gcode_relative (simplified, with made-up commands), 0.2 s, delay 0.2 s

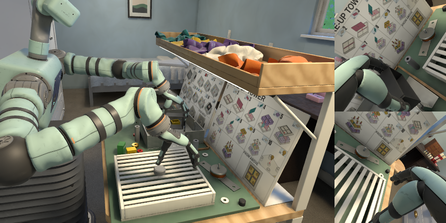R 487 -450 146, 0 0 -100, 97 -26 0, 81, tips 13 -10 103, 18 89 104, 3 90 105. L 569 -165 153, -1 0 -100, -97 24 1, 67, tips 12 -1 105, 18 -80 106, 3 -80 105. Base. Camera 296 -978 521, 27 89 -37, 96 -27 4

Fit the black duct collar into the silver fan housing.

T2 G91 G1 X3.4 Y-2.9 Z-10.2 A0.0 B0.0 C2.6 S51.8
T2 M100 (thumb) 1.4 0.4 0.7
